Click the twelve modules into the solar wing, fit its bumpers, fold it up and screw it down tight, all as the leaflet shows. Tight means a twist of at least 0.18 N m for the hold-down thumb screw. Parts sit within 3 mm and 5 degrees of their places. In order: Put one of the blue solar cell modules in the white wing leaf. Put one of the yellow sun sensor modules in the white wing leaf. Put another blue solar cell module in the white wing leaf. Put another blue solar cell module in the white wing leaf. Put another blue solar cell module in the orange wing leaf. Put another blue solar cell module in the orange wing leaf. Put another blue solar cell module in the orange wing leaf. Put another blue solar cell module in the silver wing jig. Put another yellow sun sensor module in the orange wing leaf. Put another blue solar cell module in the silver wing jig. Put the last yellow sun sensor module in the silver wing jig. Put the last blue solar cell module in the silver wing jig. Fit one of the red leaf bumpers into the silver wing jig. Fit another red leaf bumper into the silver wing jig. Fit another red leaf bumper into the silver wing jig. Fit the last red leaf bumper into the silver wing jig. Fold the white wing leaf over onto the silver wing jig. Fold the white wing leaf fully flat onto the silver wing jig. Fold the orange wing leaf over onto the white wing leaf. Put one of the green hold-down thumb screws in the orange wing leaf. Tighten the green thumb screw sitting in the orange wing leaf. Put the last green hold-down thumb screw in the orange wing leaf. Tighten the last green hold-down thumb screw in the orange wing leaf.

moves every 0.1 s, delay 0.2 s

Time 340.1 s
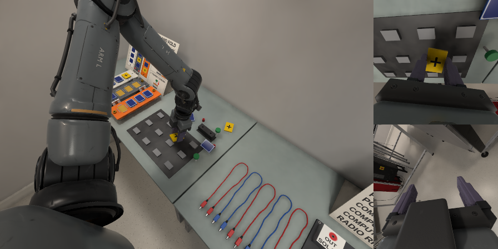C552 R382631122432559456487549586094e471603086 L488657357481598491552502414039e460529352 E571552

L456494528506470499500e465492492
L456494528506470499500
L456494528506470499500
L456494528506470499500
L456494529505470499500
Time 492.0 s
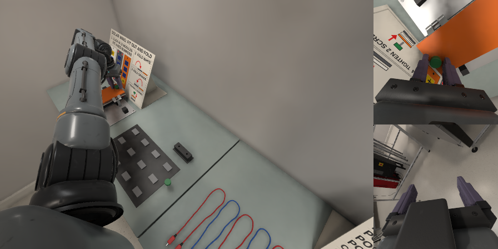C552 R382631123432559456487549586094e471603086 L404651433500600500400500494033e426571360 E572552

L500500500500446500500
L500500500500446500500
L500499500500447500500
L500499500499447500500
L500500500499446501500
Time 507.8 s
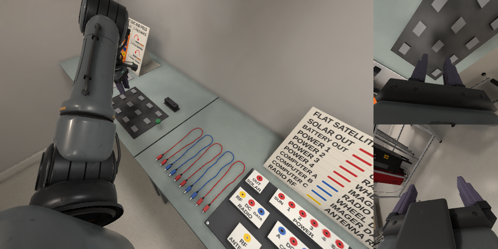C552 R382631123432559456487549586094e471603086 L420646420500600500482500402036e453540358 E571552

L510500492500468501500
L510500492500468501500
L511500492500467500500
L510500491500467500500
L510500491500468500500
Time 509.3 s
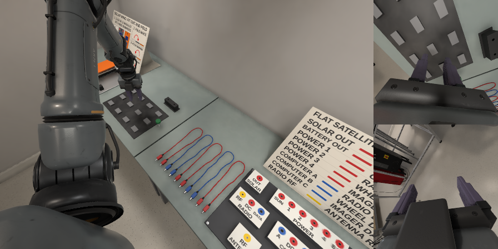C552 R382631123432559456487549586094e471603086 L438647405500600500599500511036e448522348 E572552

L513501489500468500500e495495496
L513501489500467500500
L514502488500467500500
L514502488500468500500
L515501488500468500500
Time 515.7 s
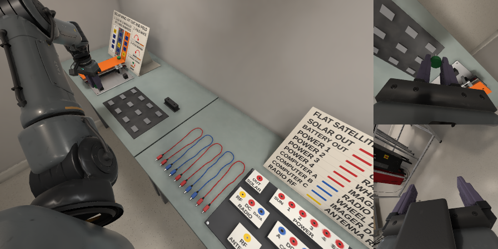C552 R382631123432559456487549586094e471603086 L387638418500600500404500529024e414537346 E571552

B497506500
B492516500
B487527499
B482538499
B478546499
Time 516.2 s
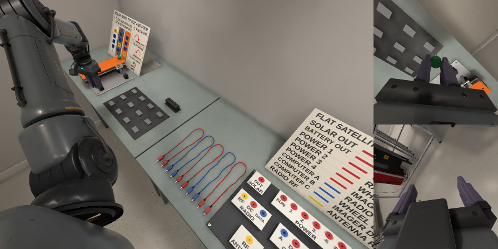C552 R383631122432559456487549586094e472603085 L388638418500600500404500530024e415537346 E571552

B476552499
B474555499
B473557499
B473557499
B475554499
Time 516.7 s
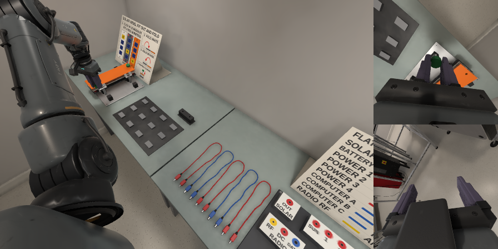C552 R382631123432559456487549586094e473603084 L387638418500600500404500530024e417537344 E571552

B477548499
B480540499
B485531499
B491520500
hold
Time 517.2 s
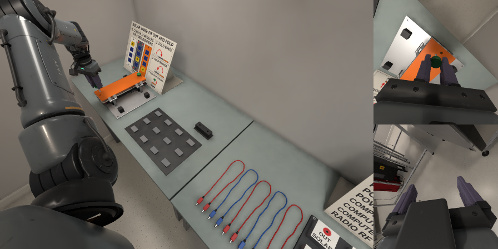C552 R382631123432559456487549586094e472603084 L387637418500600500404500530024e416537345 E572552

hold
hold
hold
hold
hold
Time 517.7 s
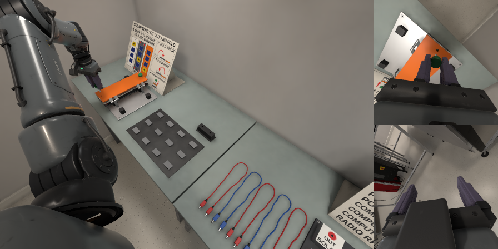C552 R383631122432559456487549586094e471603086 L388638418500600500404500530024e414537347 E571552

hold
hold
hold
hold
L499504499
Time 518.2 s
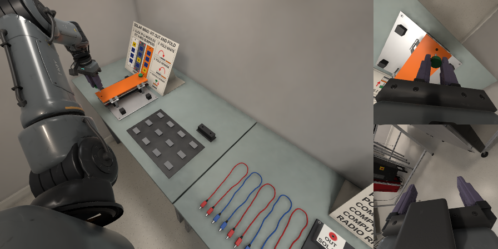C552 R382631122432559456487549586094e471603086 L387638418500600500404500530024e415537346 E571552

L499509498
L498511498
L498508498499500500500
L499504499
hold
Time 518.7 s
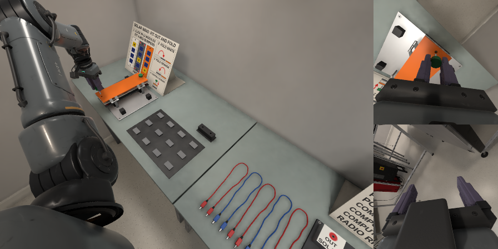C552 R382631122432559456487549586094e471603086 L387641417500600500404500530024e414538347 E571552

hold
L500501500
L500503500
L500504500
L500505500
L500506500
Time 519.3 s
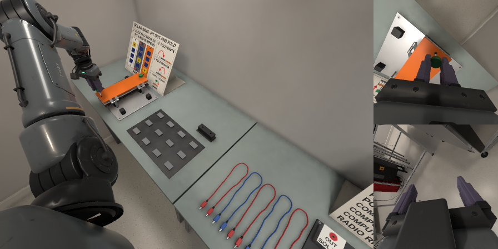C552 R382631123432559456487549586094e471603086 L387642417500600499404500530024e414540347 E572552

L500506500
L499505500
L500505500
L500506500
L500506500
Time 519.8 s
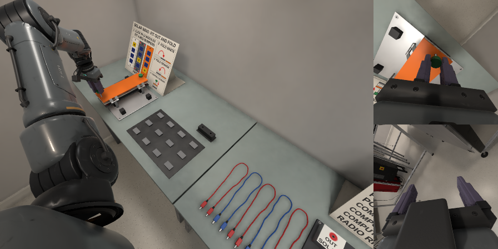C552 R382631123432559456487549586094e471603086 L386645417500600499404500530024e413541348 E572552

L500506500
L500505500
L500505500
L500505500
L500505500
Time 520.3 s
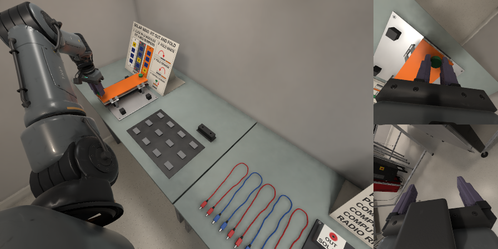C552 R382631123432559456487549586094e471603086 L386649417500600499404501530024e413543349 E572552

hold
hold
L500500500500522500500
L500500500500544500500
L500500500500551499500
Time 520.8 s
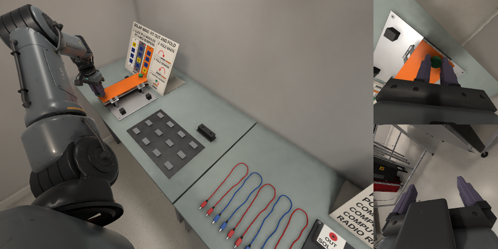C552 R382631123432559456487549586094e471603086 L387650417500600499404501530024e413545349 E572552

L500500500500551499500
L500500500500551499500
L500500500500551499500
L500500500500552499500e512502506
L500500500500552499500
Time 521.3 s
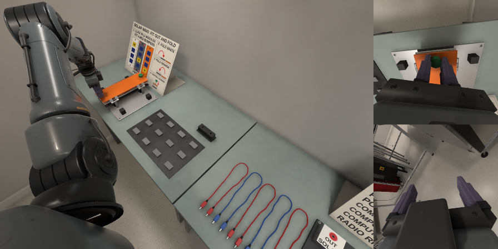C552 R382631123432559456487549586094e471603086 L387650417500600499465501594024e418543351 E572552

L500500500500551499500
L500500500500551499500
L500500500500551500500
L500500500500551500500
L500500500500552499500
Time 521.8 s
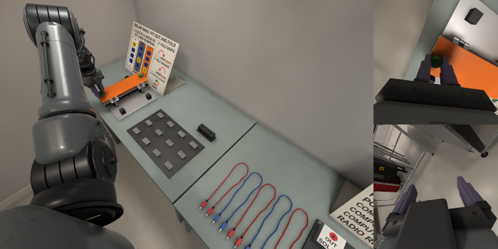C552 R382631123432559456487549586094e471603086 L387650417500600499559501581024e424544354 E572552

L499500500500552499500
L499500500500551499500
L500500500500551499500e507513506
L500500500500551499500
L499500500500552499500
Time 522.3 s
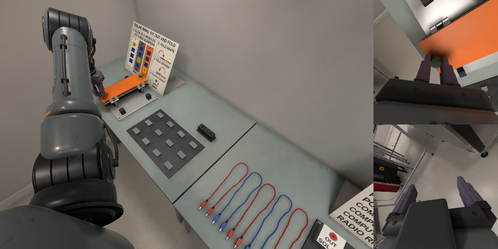C552 R382631122432559456487549586094e471603086 L387650417500600499600500496024e428549357 E571552

L499500500500552499500
L499500500500551499500
L499500500500551500500
L499500500500552500500
L499500500499551500500
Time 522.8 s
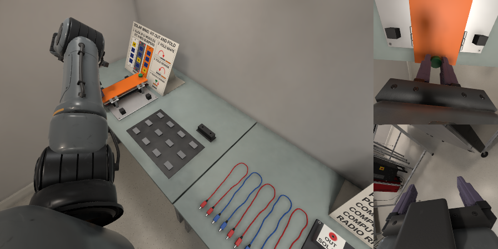C552 R382631122432559456487549586094e471603086 L387651417500600500560500420024e431555360 E571552

L499500500500551500500
L499500500500551500500
L499500500500552501500
L499500500500552501500
L499500501499551500500e498501500
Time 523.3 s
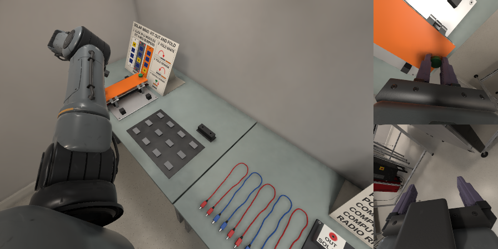C552 R382631123432559456487549586094e471603086 L387651417500600500458500409024e432561361 E572552

L499500501500551500500
L499500501500548500510
L499499501500530501509
L499499501500511501500
hold
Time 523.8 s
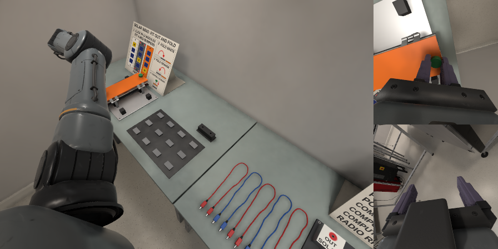C552 R382631122432559456487549586094e471604086 L387651417500600500402500482024e432563361 E572552

L500501500
hold
hold
hold
hold
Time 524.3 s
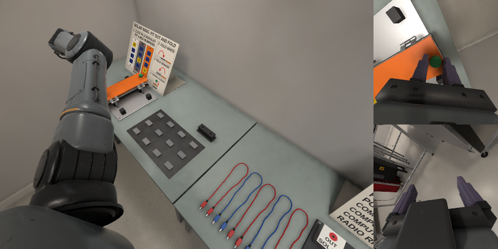C552 R382631123432559456487549586094e471604086 L387651417499600500400499492033e432564361 E572552

hold
L500500500500477500500e500492499
L500500500500455500500
L500499500501448499500
L500499500501447500500
L500500500500447500500
L500500500500447500500
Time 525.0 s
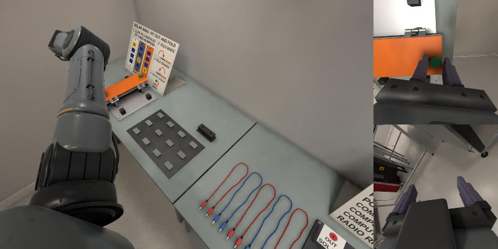C552 R382631123432559456487549586094e471603086 L387650418500600500418500443033e432560361 E572552

L500500500500447500500
L500500500500448500500
L500500500500448500500
L500500500500447500500
L500500500500447500500
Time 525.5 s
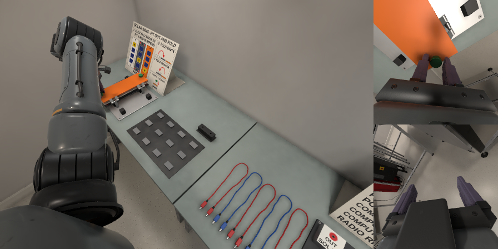C552 R382631123432559456487549586094e471603086 L387651417500600500495500400033e430553359 E572552

L500499500500448500500
L500500500500448500500
L500500500500447501500
L500500500500447501500
L500499500500448500500
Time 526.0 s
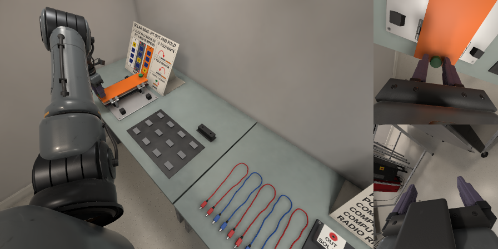C552 R382631123432559456487549586094e471603086 L387651417500600500587500451033e426547356 E572552

L500500500500448500500
L500500500500447501500
L500500500500447501500
L501500501500448500500
L500500501500448500500
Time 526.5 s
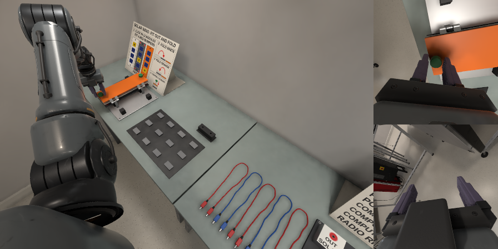C552 R382631122432559456487549586094e471603086 L387651417500600500588500548033e422543353 E572552

L499500500500447501500
L500500500500447501500e492500495
L501500500500448500500
L500500500500448500500
L500500500500451500500
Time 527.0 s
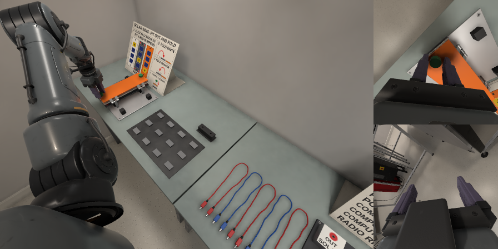C552 R382631122432559456487549586094e471603086 L387651417500600500506500600033e416543350 E572552

L500500500500470500500
L500500500500490500500
hold
L500500500500500500483
hold
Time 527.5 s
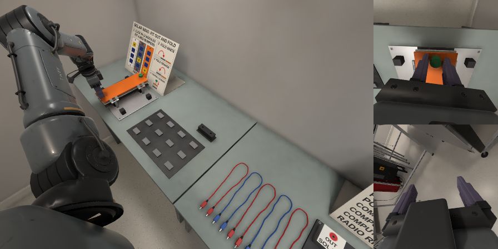C552 R382631122432559456487549586094e471603086 L387651417500600500443500582033e411545348 E572552

hold
hold
hold
hold
L500500500500504500500
L500500500500522500500
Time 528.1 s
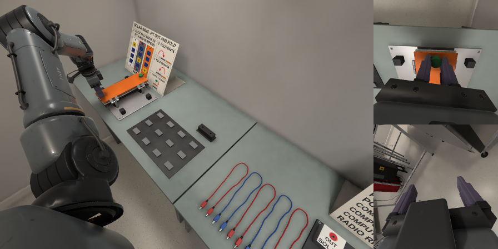C552 R382631123432559456487549586094e471603086 L387651417500600500443500582024e411545348 E572552

L500500500500541500500
L500500500500549500500
L500500500500550500500
L500500500500551500500
L500500501500551500500e516498506
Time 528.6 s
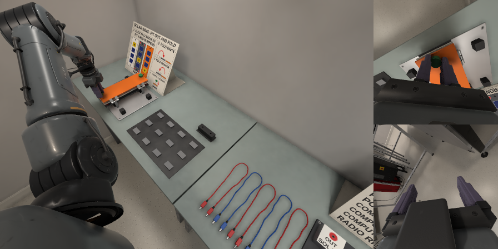C552 R382631123432559456487549586094e471603086 L387651417500600500500500600024e414543349 E572552

L500500501500551500500
L500500501500551500500
L500500501500551500500
L500500501500551500500
L500500501500550500500
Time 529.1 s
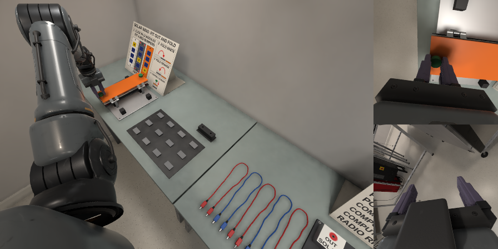C552 R382631123432559456487549586094e471603086 L387651417500600500583500556024e421543353 E572552

L500500501500550500500
L500500501500551500500
L500500501500551500500
L500500501500551500500
L500500501500551500500
